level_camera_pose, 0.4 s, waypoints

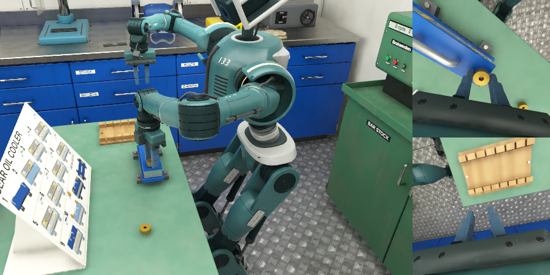R -240 572 1348, 0 100 0, -97 0 -26, 28. L -159 671 952, 0 100 0, 59 0 -81, 31. Base. Camera 750, 1 52 85, 100 -2 0
R440643587500600500403500474028 L460668488500600500559500419031 B500500500

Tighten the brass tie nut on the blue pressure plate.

L460668488500600500467500406001
